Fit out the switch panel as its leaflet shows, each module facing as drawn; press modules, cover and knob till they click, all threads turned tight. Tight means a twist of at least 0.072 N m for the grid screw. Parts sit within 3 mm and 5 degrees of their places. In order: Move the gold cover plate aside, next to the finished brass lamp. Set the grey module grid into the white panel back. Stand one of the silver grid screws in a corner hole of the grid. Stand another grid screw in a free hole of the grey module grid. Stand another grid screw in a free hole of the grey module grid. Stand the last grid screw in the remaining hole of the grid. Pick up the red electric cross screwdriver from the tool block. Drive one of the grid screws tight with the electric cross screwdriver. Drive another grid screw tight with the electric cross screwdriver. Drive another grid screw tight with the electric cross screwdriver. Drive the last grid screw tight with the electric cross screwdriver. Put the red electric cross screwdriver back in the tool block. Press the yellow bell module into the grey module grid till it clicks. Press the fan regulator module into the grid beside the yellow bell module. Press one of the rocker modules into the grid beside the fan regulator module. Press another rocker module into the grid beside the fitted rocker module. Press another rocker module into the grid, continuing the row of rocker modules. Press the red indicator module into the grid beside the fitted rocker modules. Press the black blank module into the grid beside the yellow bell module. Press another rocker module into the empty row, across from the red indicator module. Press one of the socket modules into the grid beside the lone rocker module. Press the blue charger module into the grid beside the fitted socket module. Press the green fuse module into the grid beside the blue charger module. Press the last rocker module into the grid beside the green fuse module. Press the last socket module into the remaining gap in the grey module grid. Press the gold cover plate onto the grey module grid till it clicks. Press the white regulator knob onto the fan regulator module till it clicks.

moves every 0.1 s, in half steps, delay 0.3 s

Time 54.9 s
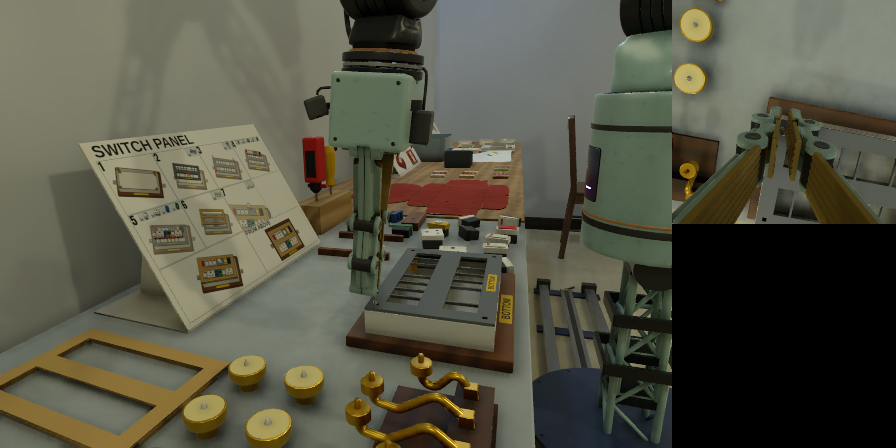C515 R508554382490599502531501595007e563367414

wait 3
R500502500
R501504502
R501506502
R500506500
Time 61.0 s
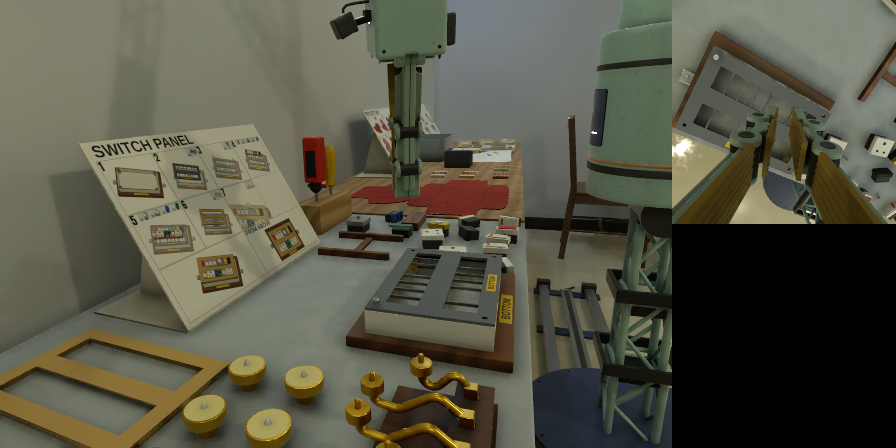C515 R526530407506598519492481598017e560336417

R567552595519452454497
R567552595517452453500
R566554596516454451500
R566556596514458452500
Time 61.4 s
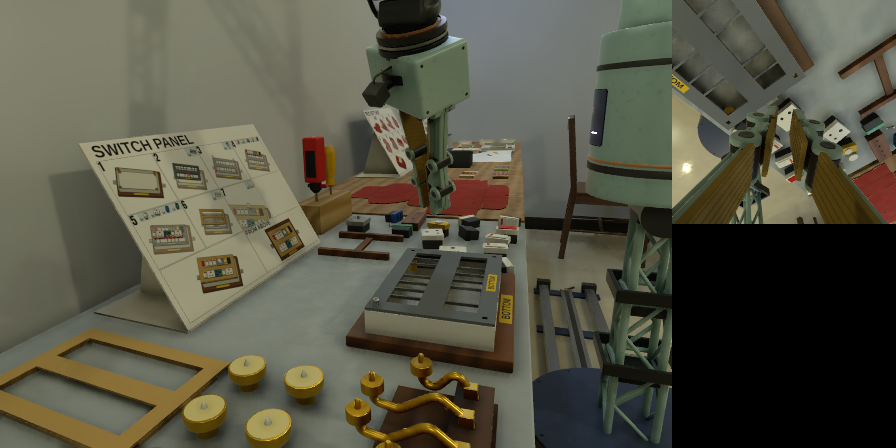C515 R541541428522590538451477584017e552349415

R559560584510466457500
R543564561506478471500
R526562536504488484500
R512548516
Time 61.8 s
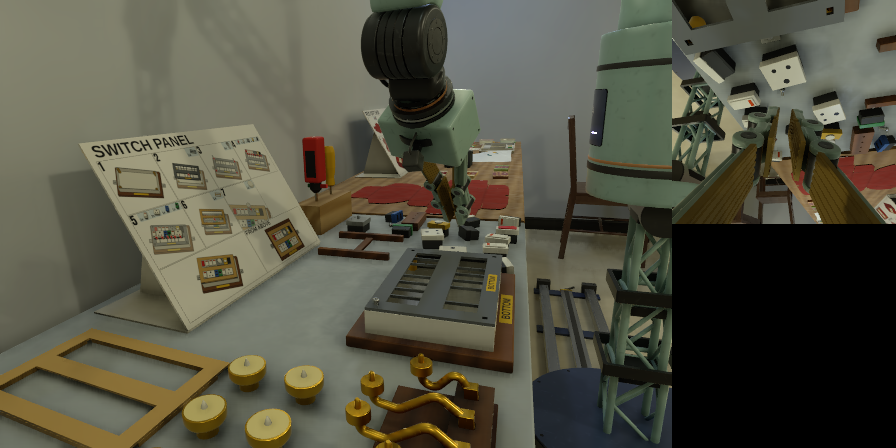C515 R556554450537575555420495560014e540374413

R505530504
R499516498
R499510498
hold
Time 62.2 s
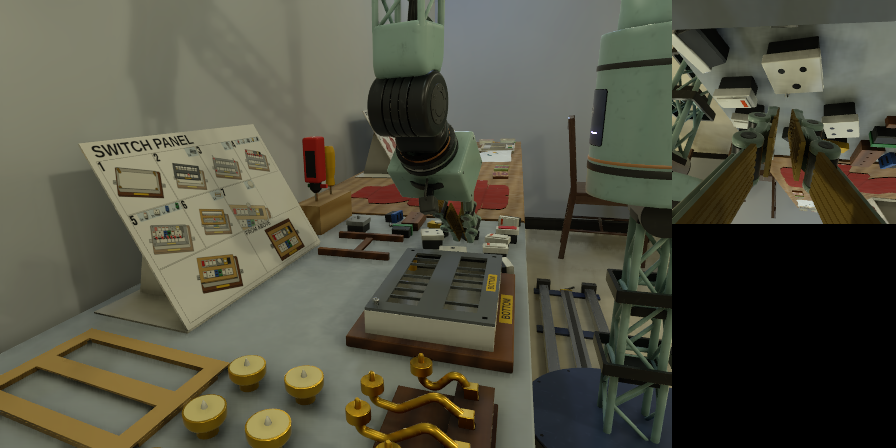C515 R559564455540570559417500556014e536386412

hold
R500508500
R500516500
R500520500
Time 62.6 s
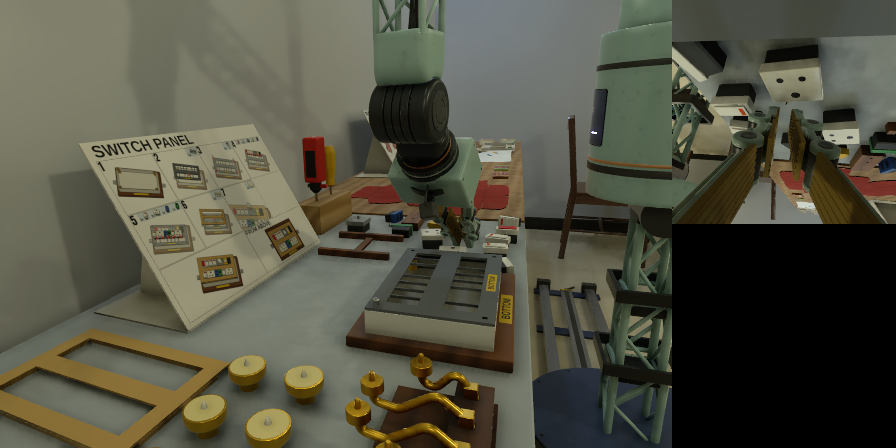C515 R559565455539571559417500555014e536388411

R500518500
R500514500
R499510498500500500494
hold
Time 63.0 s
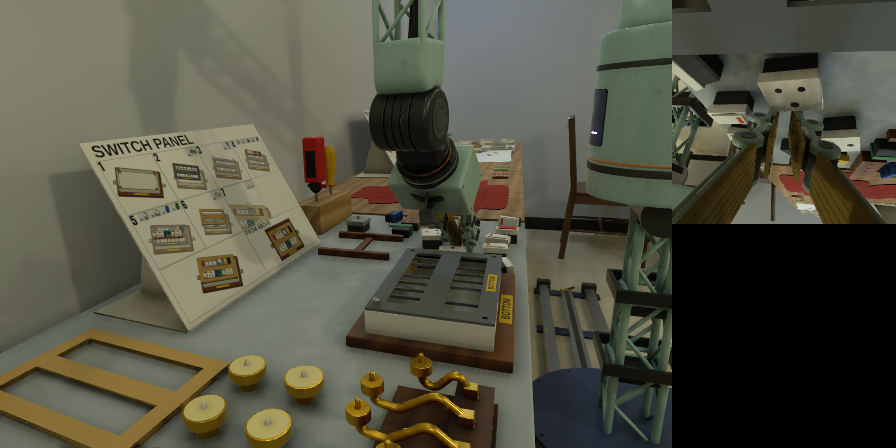C515 R559569455539571559417500555014e535391411

hold
hold
hold
R501504502500500500497
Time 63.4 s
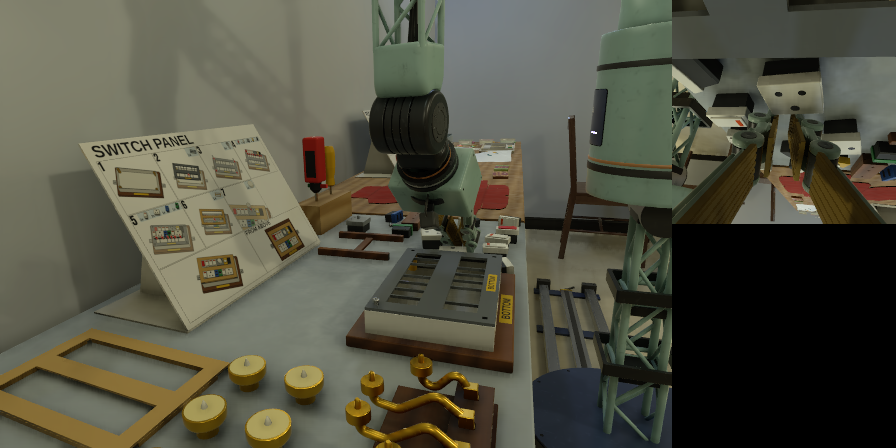C515 R559569455539571559417500555011e535392411

R501502502
R501494502
R503480501
R504456502500504504507
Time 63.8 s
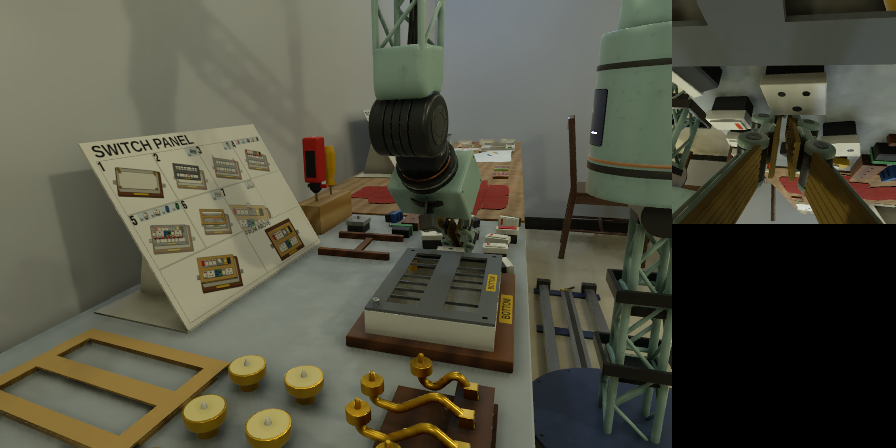C515 R559570454539570559417500555006e535393410

R500430496503508512500
R497430483507514519500
R497462483
R498492492504504502500
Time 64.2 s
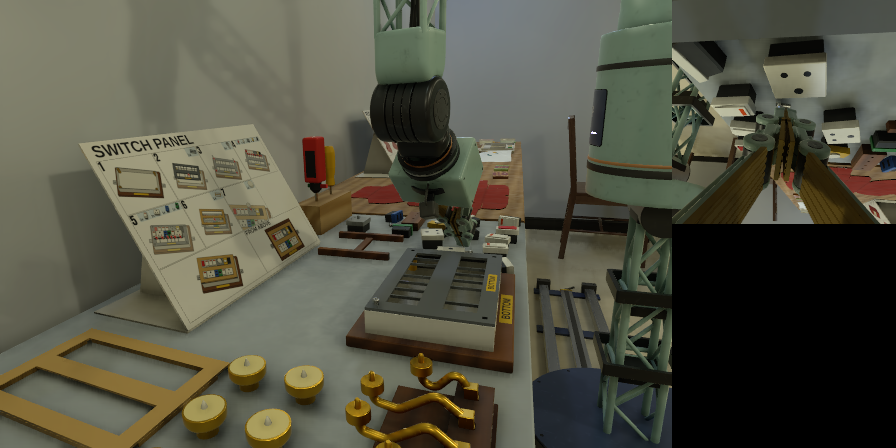C515 R559563455539571559418498557000e536388411

hold
hold
R500500500500500500500
hold
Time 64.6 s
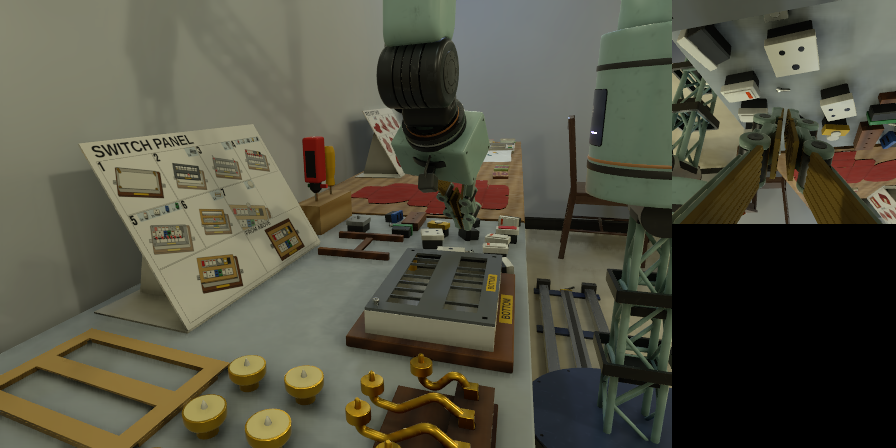C515 R559556452536573558421490561004e540377410

hold
R501502502491498496504
R503504505482494492505
R503504510467490487500
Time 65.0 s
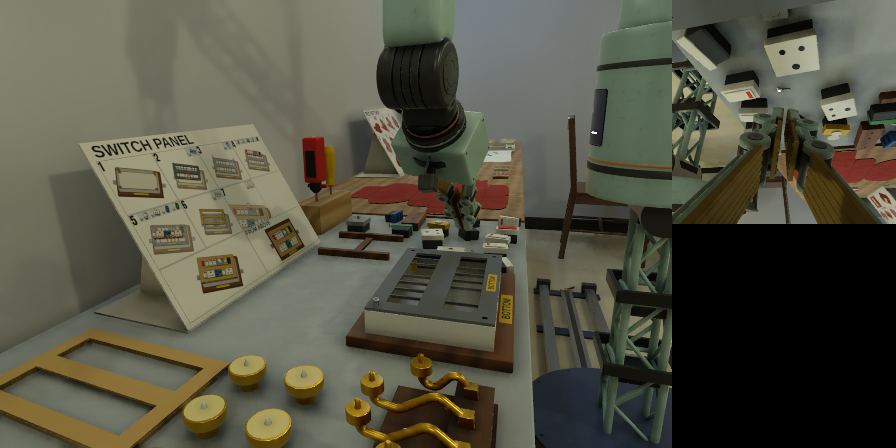C515 R559556452536573558422490561004e540377410

R503504510453484483506
R502502511449480488500
R503502510451478492500
R504502507454476497500
